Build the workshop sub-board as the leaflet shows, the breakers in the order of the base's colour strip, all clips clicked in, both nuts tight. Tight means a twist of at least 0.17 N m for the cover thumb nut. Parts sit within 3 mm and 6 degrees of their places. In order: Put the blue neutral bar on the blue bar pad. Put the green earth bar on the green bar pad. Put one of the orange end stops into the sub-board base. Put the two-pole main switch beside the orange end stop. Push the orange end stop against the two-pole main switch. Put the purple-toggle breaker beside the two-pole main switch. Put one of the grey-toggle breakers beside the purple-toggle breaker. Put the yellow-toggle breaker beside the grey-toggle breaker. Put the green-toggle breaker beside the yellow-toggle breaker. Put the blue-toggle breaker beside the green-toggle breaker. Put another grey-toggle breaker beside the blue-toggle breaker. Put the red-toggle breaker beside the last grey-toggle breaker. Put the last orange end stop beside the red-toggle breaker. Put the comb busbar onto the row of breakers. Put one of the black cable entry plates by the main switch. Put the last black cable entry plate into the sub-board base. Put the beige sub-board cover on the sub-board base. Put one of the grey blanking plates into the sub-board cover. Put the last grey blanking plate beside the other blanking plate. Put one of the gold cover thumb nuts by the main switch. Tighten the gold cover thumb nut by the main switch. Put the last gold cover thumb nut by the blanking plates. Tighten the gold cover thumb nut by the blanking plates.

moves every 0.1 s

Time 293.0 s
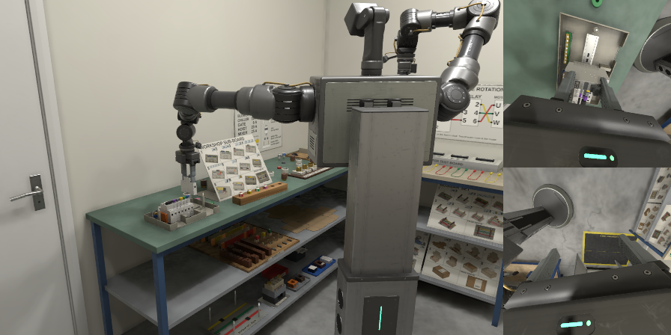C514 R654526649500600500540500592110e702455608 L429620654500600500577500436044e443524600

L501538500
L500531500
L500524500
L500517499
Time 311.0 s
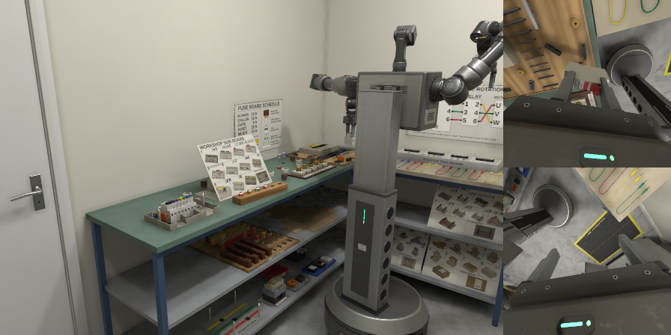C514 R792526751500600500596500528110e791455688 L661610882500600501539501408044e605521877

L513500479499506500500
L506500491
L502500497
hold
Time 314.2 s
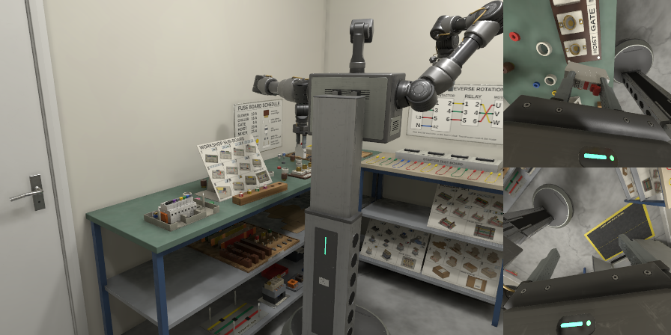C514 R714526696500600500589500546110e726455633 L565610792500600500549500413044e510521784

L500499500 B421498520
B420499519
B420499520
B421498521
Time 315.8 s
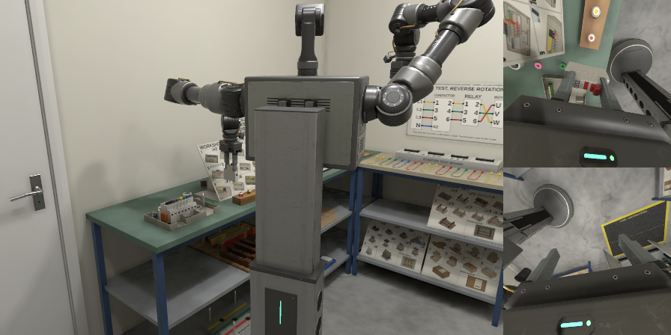C514 R639526613500600500576500565110e664455555 L472610673500600500568500427044e419521653

B441499515
B446499514
B449499514
B453499512
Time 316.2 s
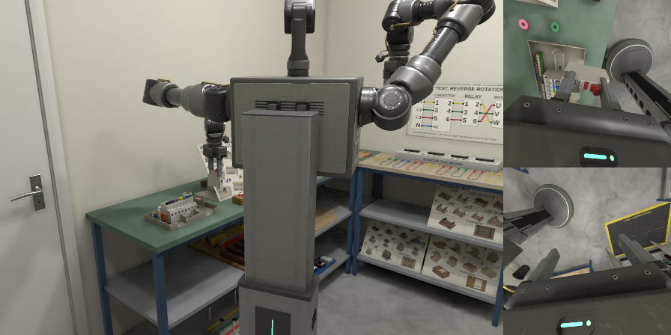C514 R627526595500600500573500568110e655455539 L457610648500600500571500430044e406521627

B456499511
B460499510
B465499508
B469500506
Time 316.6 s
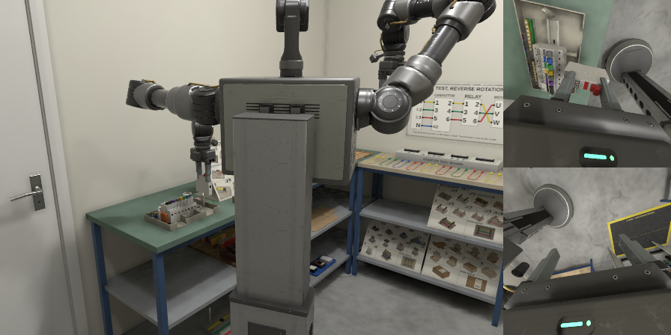C514 R618526583500600500571500571110e648455527 L448610630500600500573500432044e397521607

B473500505
B478500505
B482500506
B487500505
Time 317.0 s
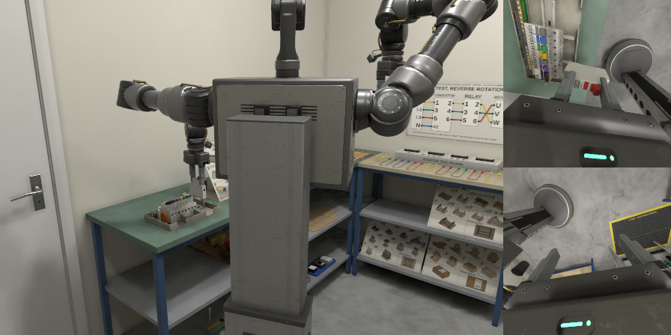C514 R615526575500600500570500572110e645455519 L443610620500600500574500433044e392521596

B491500504
hold
hold
hold
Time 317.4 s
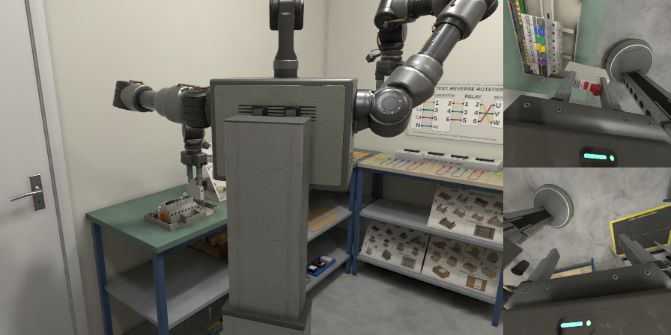C514 R613526573500600500569500572110e644455518 L442610617500600500574500433044e391521593

L499501507 B500500500
L496501514
L492503526500499500500
L488504538
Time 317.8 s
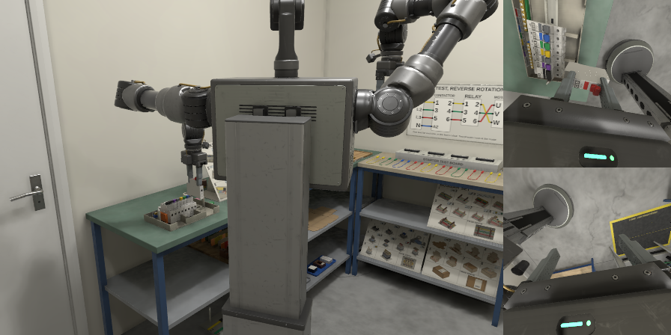C514 R613526573500600500570500572110e644455518 L440611623500600500575500433044e392521594

L486506548500498500500
L485507553
L485507555501498501500
L485509553501498501500
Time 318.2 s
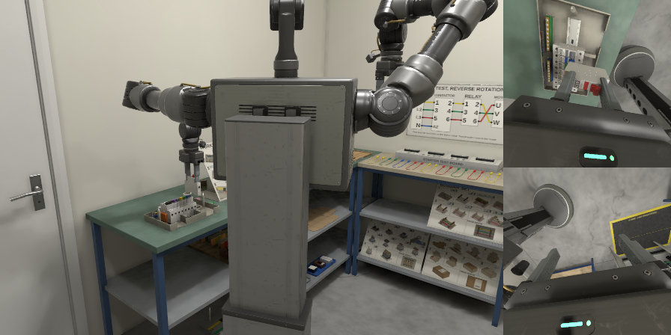C514 R613526574500600500569500572110e644455518 L435614643500600499576499435044e398521601

L488517542e525504521
L491527529
L495535515
L497539505
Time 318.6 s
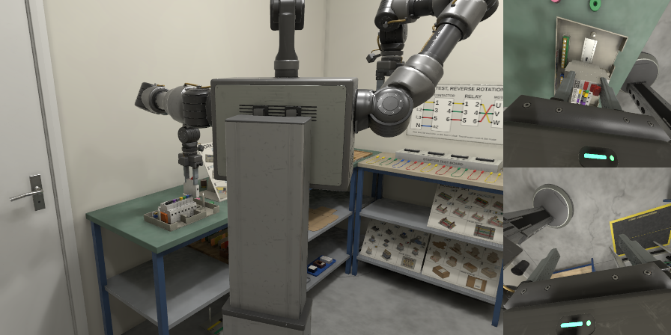C514 R614526573500600500569500572110e644455518 L431623656500600499577500436044e407525608

L500535500
L500527499
L500518499
L500512499
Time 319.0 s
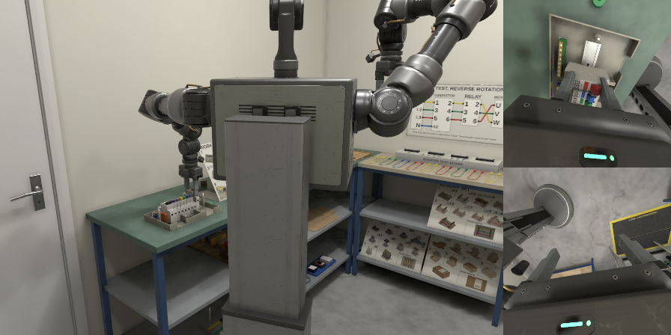C514 R613526574500600500569500572110e644455518 L431635656500600500577500436044e410531609

hold
L501502500
hold
hold
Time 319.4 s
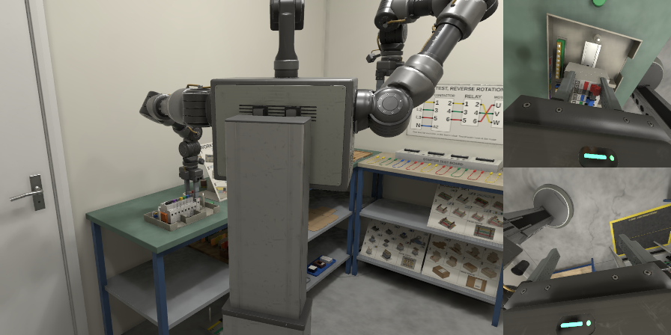C514 R613526573500600500569500572110e644455518 L431637656500600500577500436044e410533610

hold
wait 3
L499499499
hold
hold
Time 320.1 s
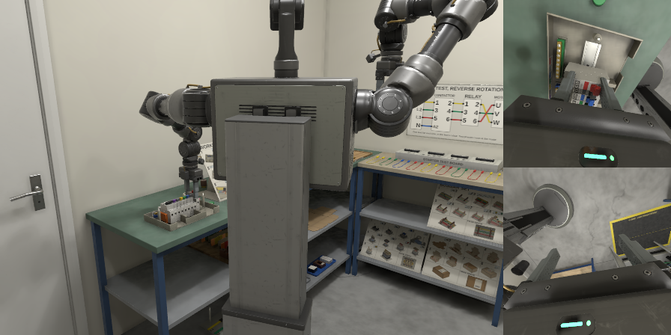C514 R613526573500600500569500572110e644455518 L431636656500600500577500436044e410532609

hold
L500504499
L500508498
L500512498
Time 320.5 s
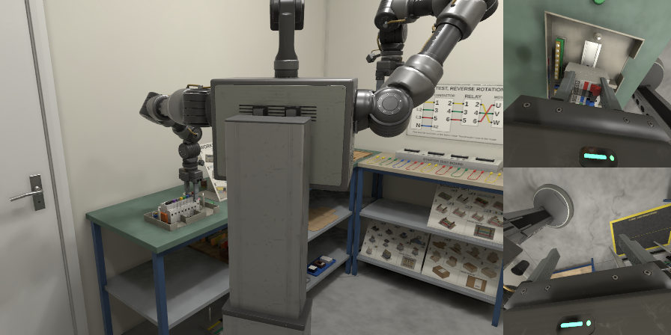C514 R614526573500600500569500572110e644455518 L431639655500600500577500436044e410533610

L500513499
L500514499
L499516499
L499516499499500500500
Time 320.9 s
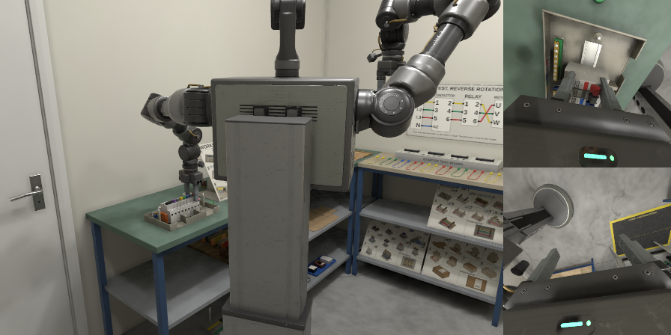C514 R614526572500600500569500572110e644455518 L431640655500600501577501436044e411535610

L499517499
hold
hold
hold
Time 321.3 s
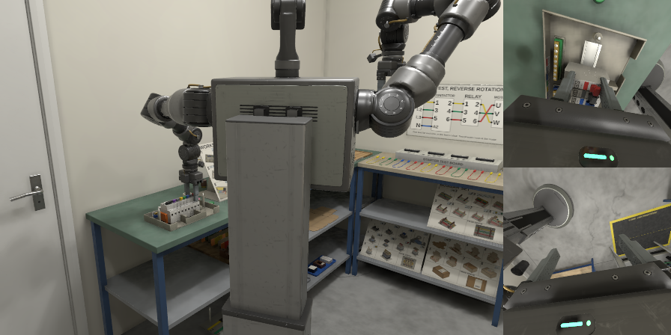C514 R614526572500600500569500572110e644455518 L431640655500600501577501436044e411535610

L499511499
L499506499
L499502499
L500498499
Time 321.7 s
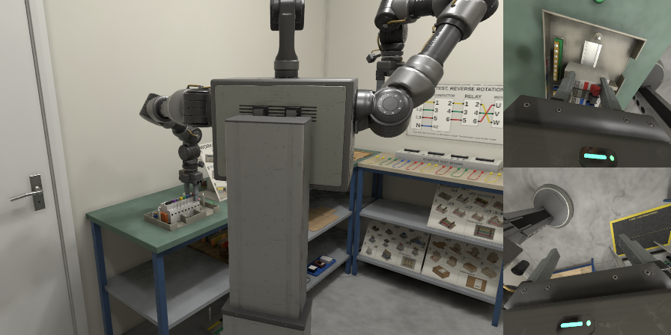C514 R614526573500600500570500572110e644455518 L431640655500600501577500436044e410535609

hold
L500497500
hold
hold
hold
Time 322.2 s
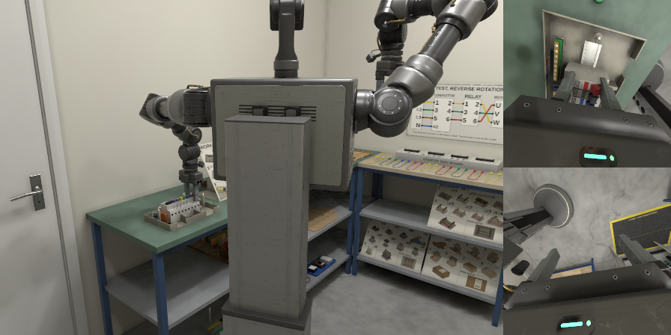C514 R613526574500600500570500572110e644455518 L431640655500600501577500436044e410534609

L500499500500500500514
L500498500
L500491500
L501481500
L503469500
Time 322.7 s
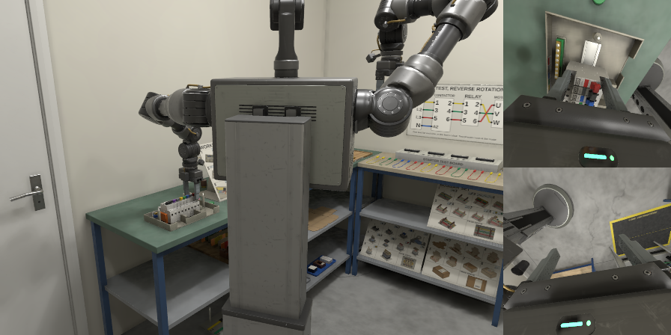C514 R613526573500600500569500572110e644455518 L431638655500600501577500436058e409533609

L507461501500499500512
L524468506500496500500
L542482511500494500500
L555494514499493500500e538497525
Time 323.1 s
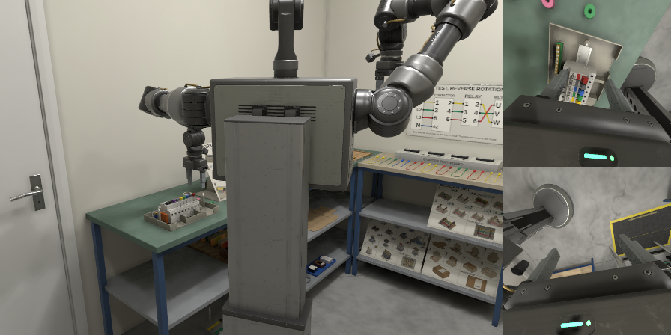C514 R613526573500600500569500572110e644455518 L439625657500600501580500440070e411527611

L557498516499493500500
L557500516499493500500
L557500515500493500500
L552500513500493500500
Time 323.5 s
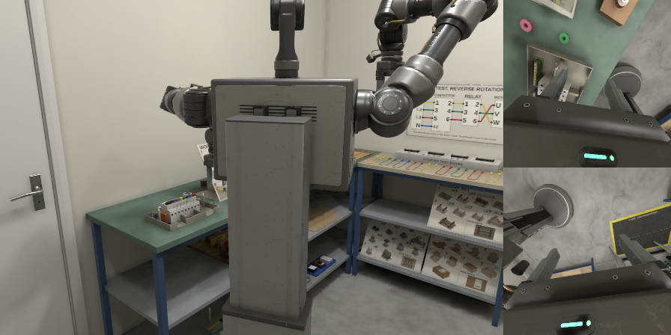C514 R614526574500600500569500572110e644455518 L462624664500600500585500448070e429528620

L546500511500494500500
L535500509500495500500
L522500506
L510500503
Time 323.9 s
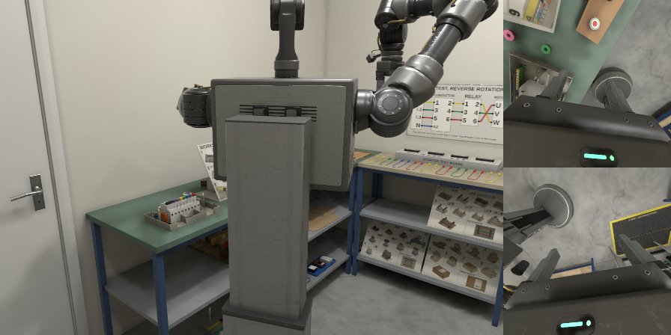C514 R614526573500600500569500572110e644455518 L477624667500600500589500454070e442530624

hold
hold
hold
L500500500500499500500
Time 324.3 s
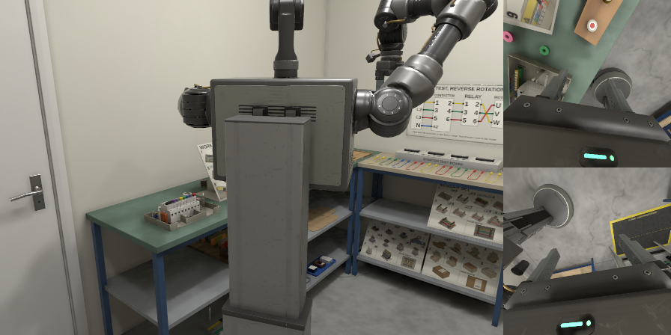C514 R613526573500600500569500572110e644455518 L477624667500600500589500454070e443530624

L501500500
hold
hold
B500500495
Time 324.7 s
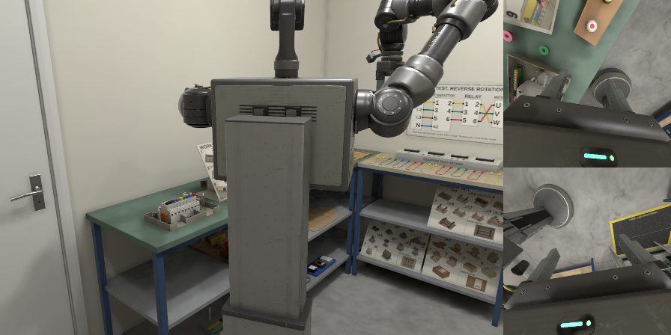C514 R614526573500600500569500572110e644455518 L477624667500600500589500454070e443530624

B500500481
L501500500 B500500463
R503500498 L503499500 B500500447
L504499499500501500500 B500500441
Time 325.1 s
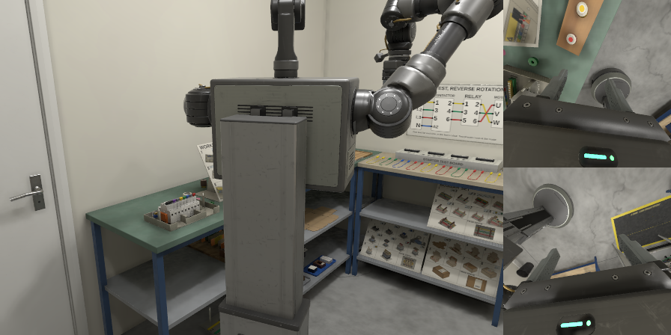C514 R619526565500600499576500565110e646455507 L492625671500600500585500447070e455530630

L503499499 B500500444
B500500456
B500500476
R495499502 L496501501 B501500493
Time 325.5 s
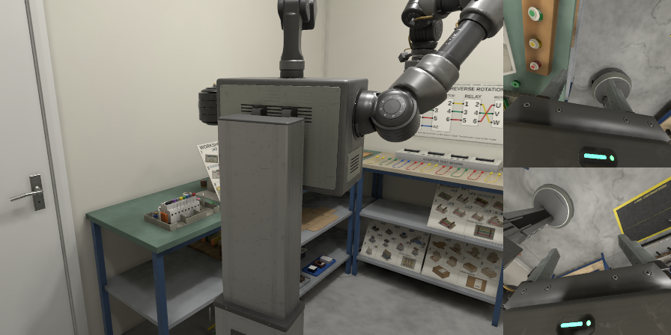C514 R630526550499600500583500555110e646455490 L517624672500600500576500435070e473530637

R496499504 L495501502 B504500501
R498500503 B508500502
B514500501
L503500500 B519500500
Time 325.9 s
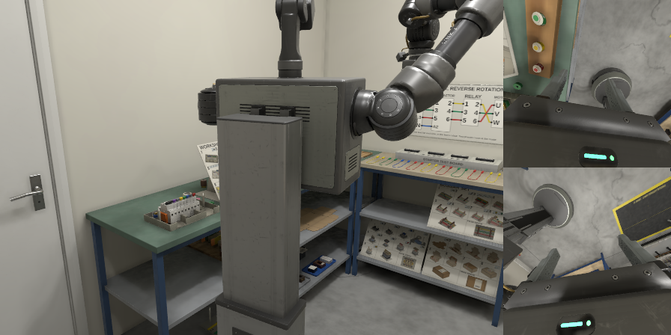C514 R629526554500600500583500555110e648455493 L516624675501600500577499436070e474530640

B523500500
B527500500
B531500501
B536500501
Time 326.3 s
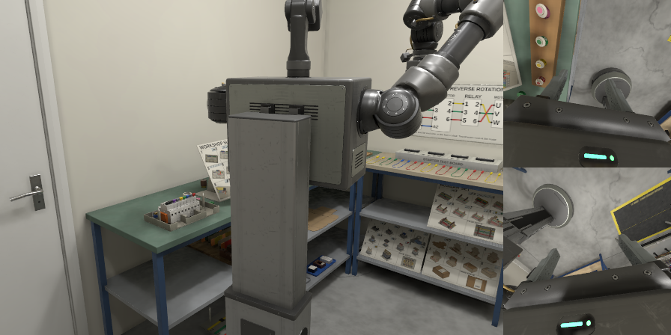C514 R635526563500600500583500555110e653455502 L523624684500600500577500436070e480530649

B539500501
B544500500
B548500500
B551500500
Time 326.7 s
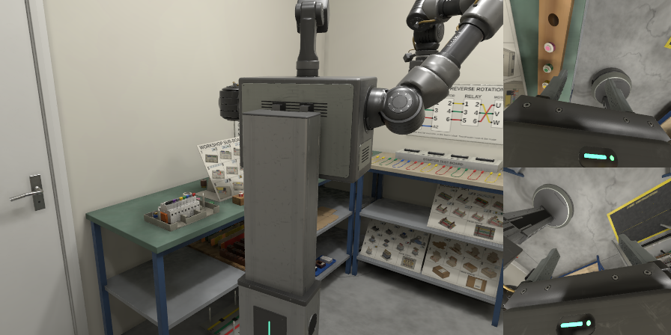C514 R644526578500600500583500555110e662455518 L531624699500600500577500436070e488530664

B554500500
B557500500
B560500500
B563500500
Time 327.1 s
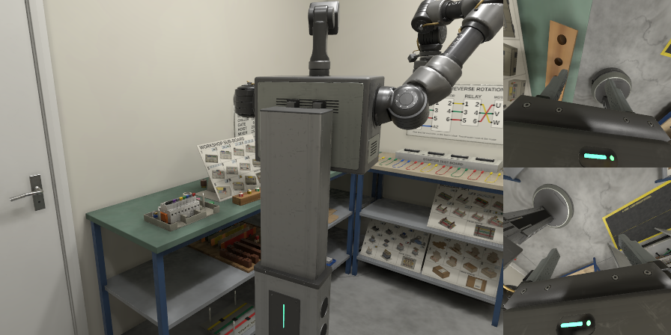C514 R656526598500600500583500555110e674455538 L543624720500600500577500436070e500530685

B565500500
B569500500
R500500501 B571500500
B572500500
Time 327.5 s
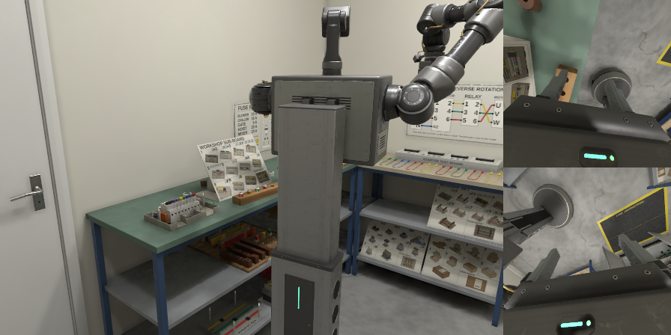C514 R670526623500600500583500555110e688455562 L557624744500600500577500436070e515530709

B572500501
B575500501
B575500500
B575500500
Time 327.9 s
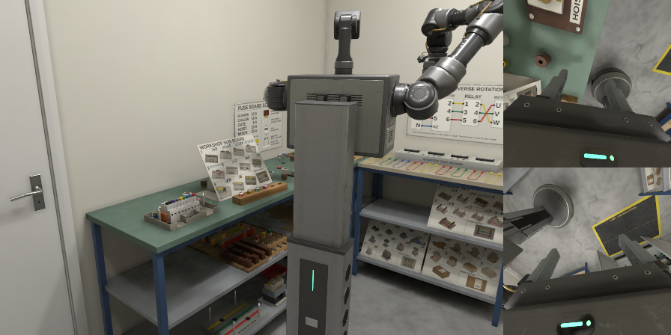C514 R686526649500600500583500555110e704455588 L573624770500600500577500436070e530530735

B577500500
B577500500
B577500500
B575500500
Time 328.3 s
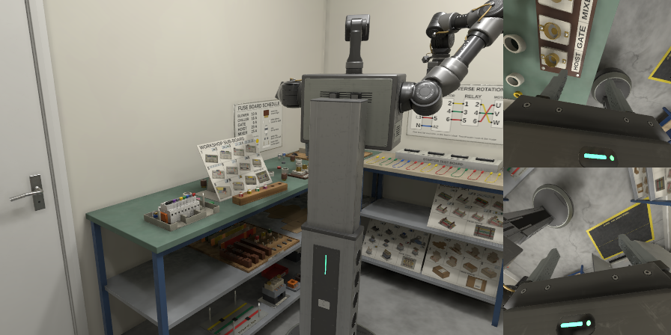C514 R702526677500600500583500555110e720455616 L589624798500600500577500436070e546530762

B575500501
B574500500
B573500500
B570500500
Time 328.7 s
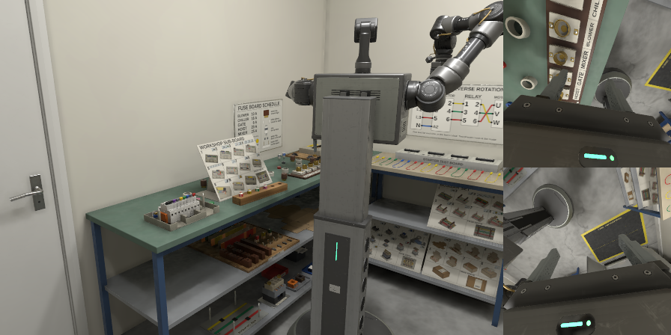C514 R717526703500600500583500556110e736455643 L604624824500600500577500436070e562530789

B568500501
B568500501
B565500500
B562500500
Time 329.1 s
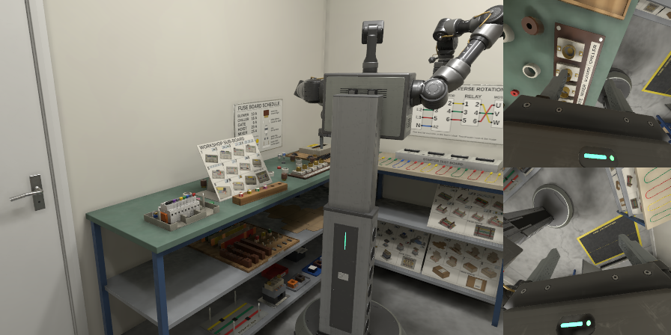C514 R732526728500600500583500556110e750455667 L618624848500600500577500436070e575530813

B560500500
B557500500
B553500500
B549500500
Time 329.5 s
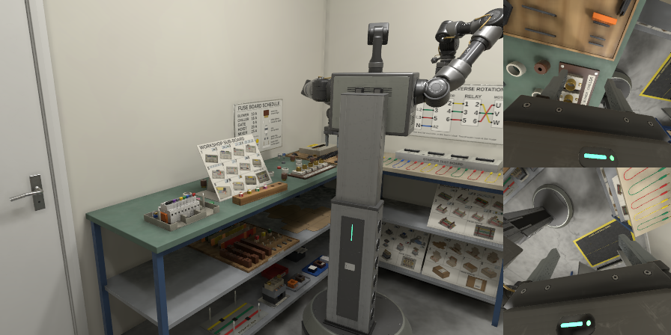C514 R744526748500600500583500556110e762455687 L630624869500600500577500436070e587530833

B546500500
B542500500
B538500500
B534500500
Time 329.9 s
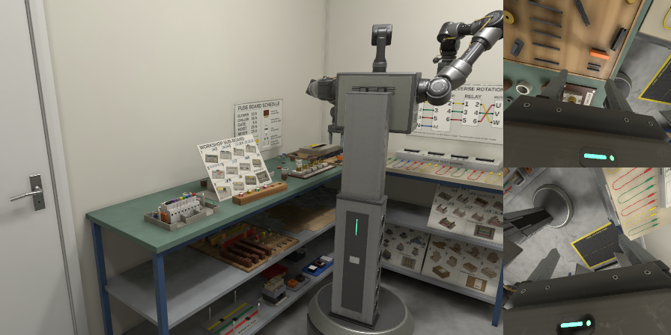C514 R753526764500600500583500556110e770455702 L639624884500600500577500436070e596530848

B530500500
B525500500
B521500500
B517500500
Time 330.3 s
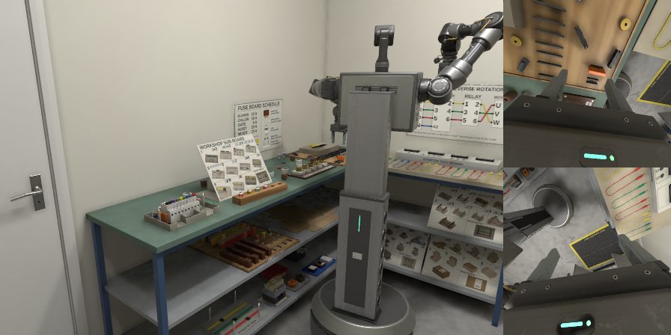C514 R758526773500600500583501556110e776455712 L645625894500600500577500436070e602530858

B512500500
B507500500
hold
hold
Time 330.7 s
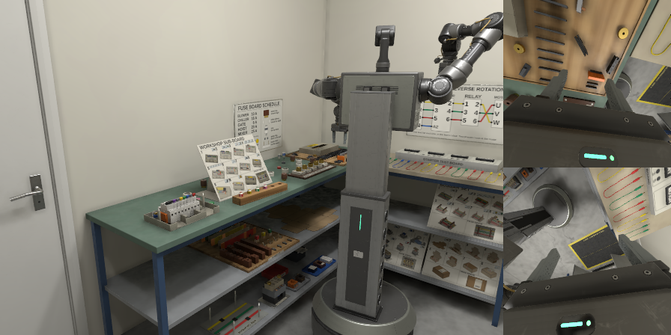C514 R760526776500600499583501556110e778455715 L646625897500600500577500436070e604530861

hold
hold
hold
hold
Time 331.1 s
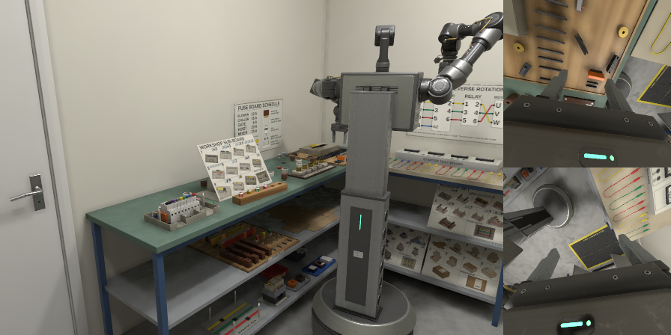C514 R760526776500600500583500556110e778455715 L646624896500600500577500436070e604530861

L500502496
L500503489
L499507477
L499512469
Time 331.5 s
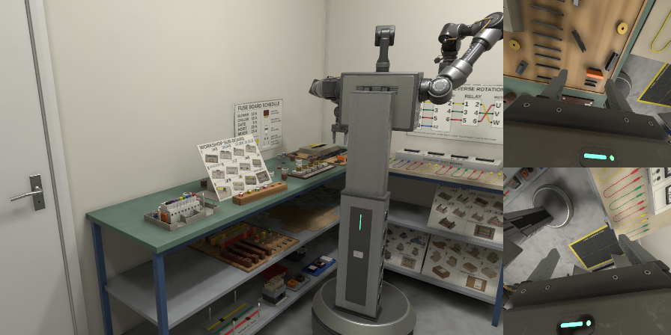C514 R760526776500600500583500556110e778455715 L646625894500600500577500436070e601530861

L499521468
L500527474500501500500
L500529484
L501526494
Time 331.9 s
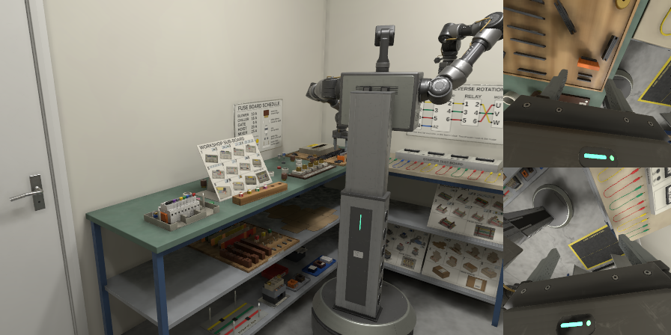C514 R760526776500600500583500556110e778455715 L646635882500600500576500435070e598536860

L500520500
L500513500
hold
hold
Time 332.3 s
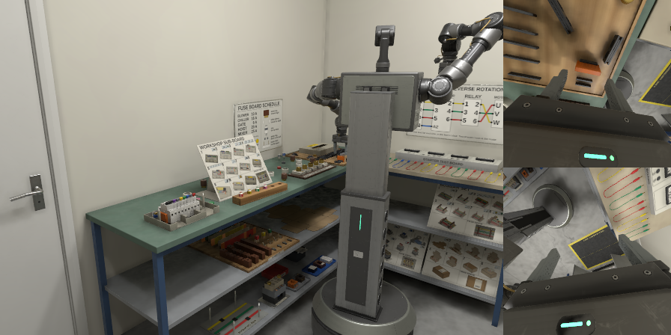C514 R760526776500600500583500556110e778455715 L646641882500600500576500435070e599540860

L500500500
hold
hold
hold
L500505500
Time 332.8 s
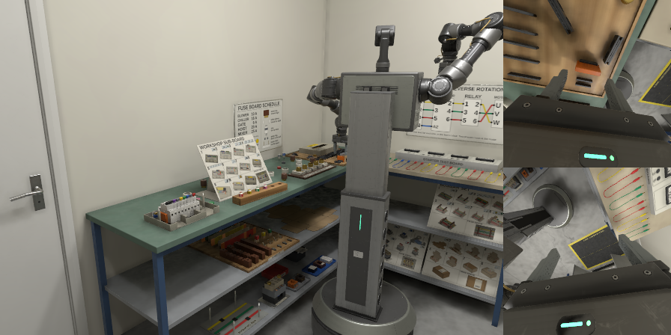C514 R760526776500600500583500556110e778455715 L646641882500600500576500435070e599540860

L500510501
L500515501
L501516501
L501514500
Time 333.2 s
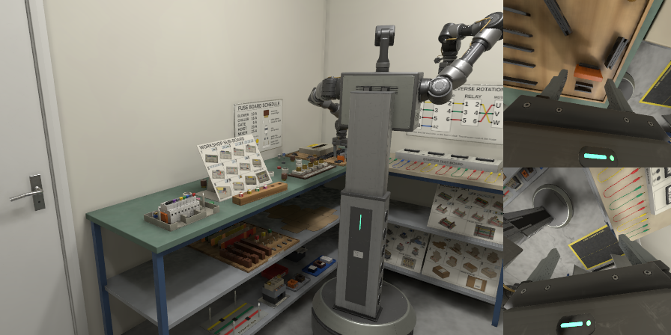C514 R760526776500600500583500556110e778455715 L646647882500600500576500435070e601543859

L500511500
hold
hold
L500500500
L500500500500500500460
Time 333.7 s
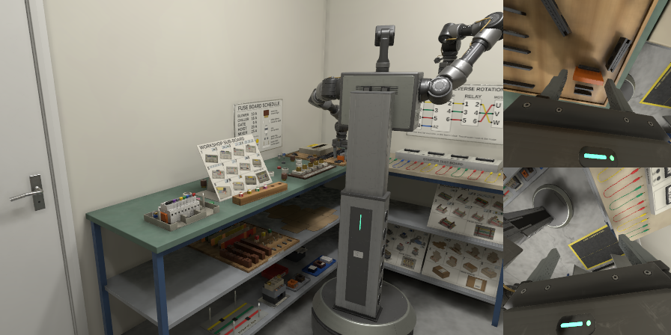C514 R760526776500600500583500556110e778455715 L646649882500600500576500435070e601545859

L500500500500500500460
L500500500500500500460
hold
L500500500500500500460
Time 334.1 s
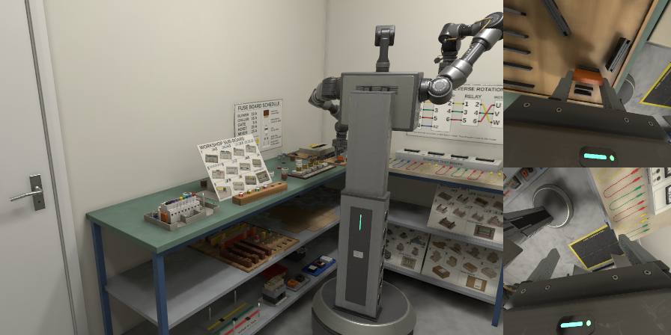C514 R760526776500600500583500556110e778455715 L646649882500600500576500435049e602545859

L500500500500500500490
L500500500500500500490
L500500500500500500490
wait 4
L500492499
L500482499
L500466500500499500500
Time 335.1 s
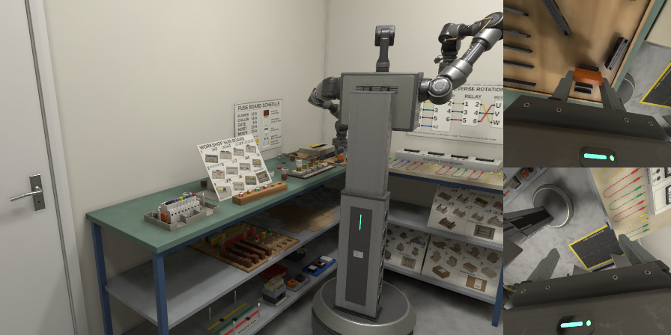C514 R760526776500600500583500556110e778455715 L646646882500600500576500435048e600543859

L500455499
L499446499
L496445498500497501500e486465501
L485457491500486501500e477474499
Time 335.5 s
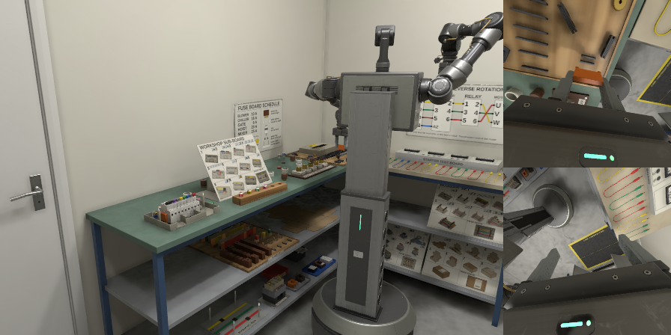C514 R760526776500600500583500556110e778455715 L646627882500600500578500437048e595532860

L472472482500474500500e465484497
L460488476499465500500e456491493
L457495476499462500500e456493491
L461500477499465500500e461498490
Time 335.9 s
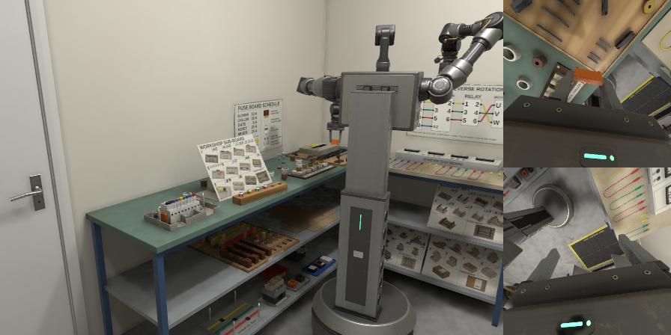C514 R760526776500600500583500556110e778455715 L633619874500600500597500474048e580526858

L470501481500471500500e468501490
L480500487500480500500e478501493
L488501491499487500500e487500496
L494500496e494500499
